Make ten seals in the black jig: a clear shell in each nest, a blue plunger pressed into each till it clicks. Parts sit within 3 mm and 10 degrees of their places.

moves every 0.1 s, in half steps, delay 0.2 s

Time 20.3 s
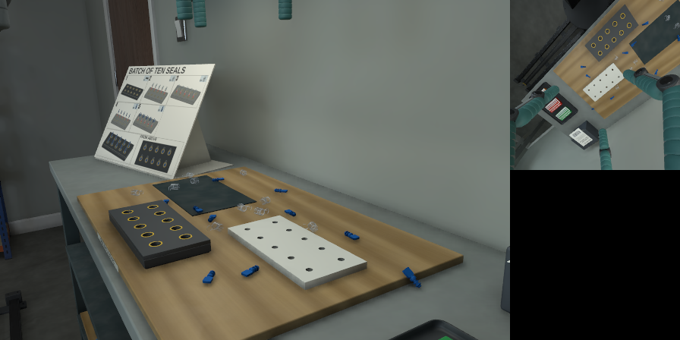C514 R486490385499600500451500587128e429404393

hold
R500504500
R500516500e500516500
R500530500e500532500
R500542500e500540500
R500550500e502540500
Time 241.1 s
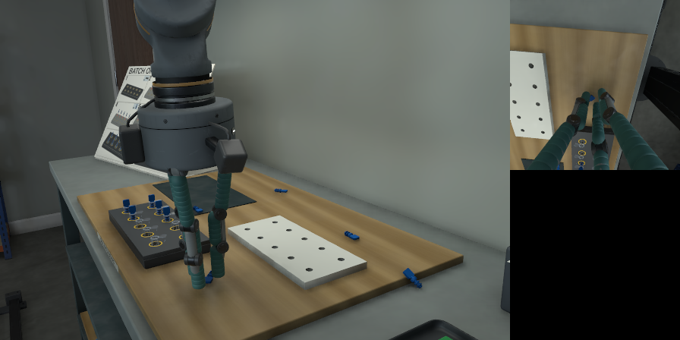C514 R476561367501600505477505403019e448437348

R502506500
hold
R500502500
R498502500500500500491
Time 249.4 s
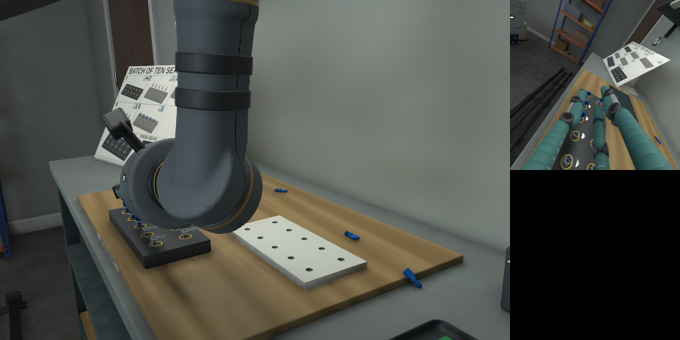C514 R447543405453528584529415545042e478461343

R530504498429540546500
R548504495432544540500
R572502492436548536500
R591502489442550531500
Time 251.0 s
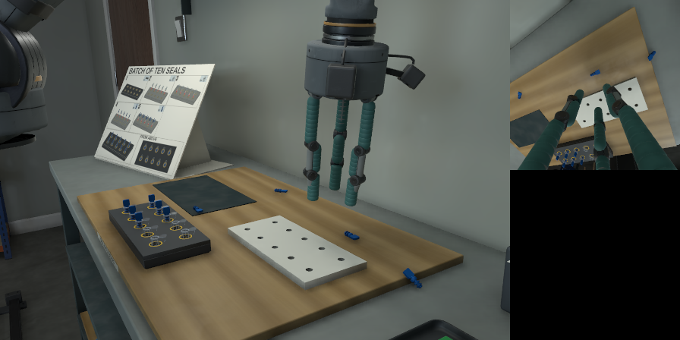C514 R525548396494599510560511421044e478451376

R506542498
R500536498
R500524498
hold
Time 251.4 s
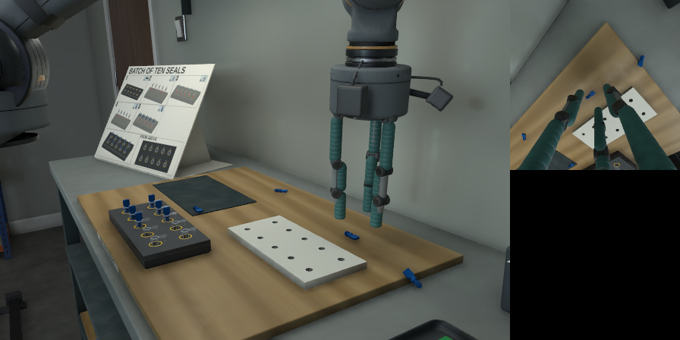C514 R529556395497600506546506412044e481455378

R500502500
hold
hold
R500502500500500500475
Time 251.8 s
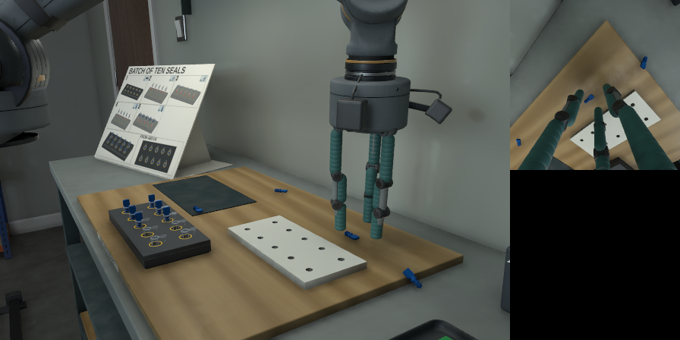C514 R529558395497600506547506412044e481456378

R498506502500498500500
R496510504500496502500
R496512504498494502500
R498512502
R500512502
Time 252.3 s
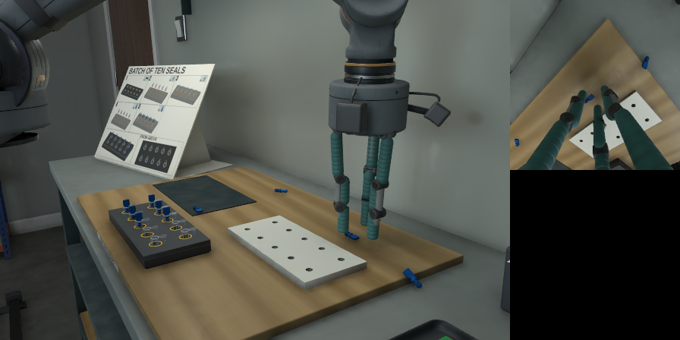C514 R529560395496600505548506413025e482457379

R500510500
R500510500
R500508500
R500506500
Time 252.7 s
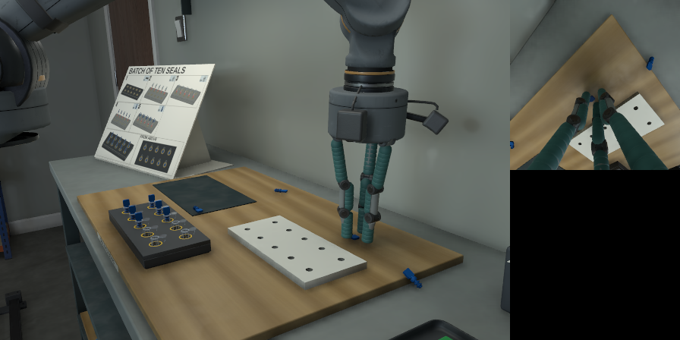C514 R529562396496600505550506413019e483458380

hold
hold
R500500500500500500491
hold
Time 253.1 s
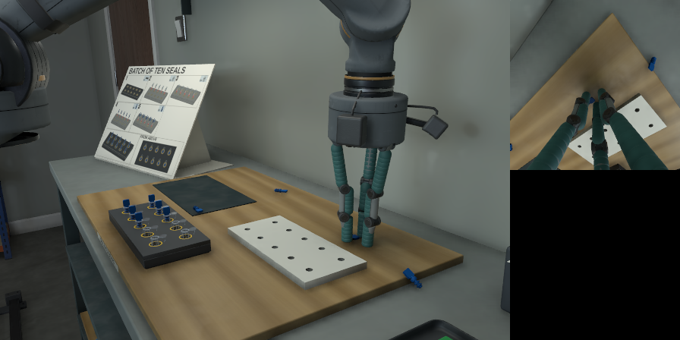C514 R529564396496600505549506413019e483459380

hold
hold
hold
hold
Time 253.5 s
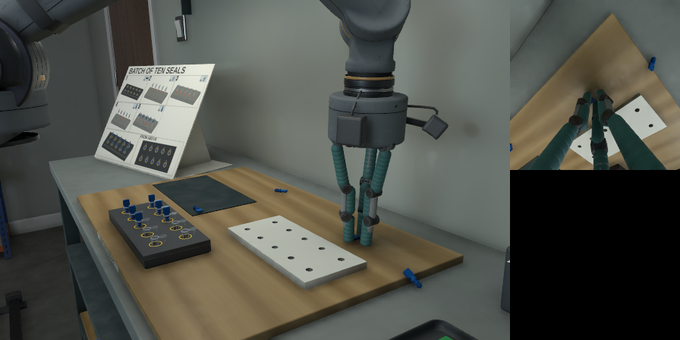C514 R529564396496600505549506413013e483459380

R500486498500500500507
R500472500
R500464500
R498460500502496500490
R486454501504482502500
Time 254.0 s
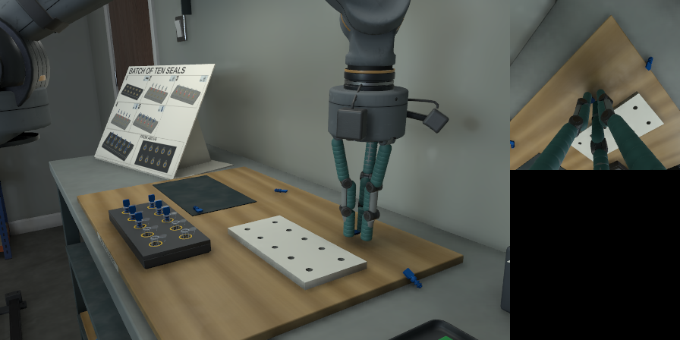C514 R529560396496600505549506413014e481456379

R466452504510466503500
R436466508520440503500
R410482509530416502504
R394492510542410502500
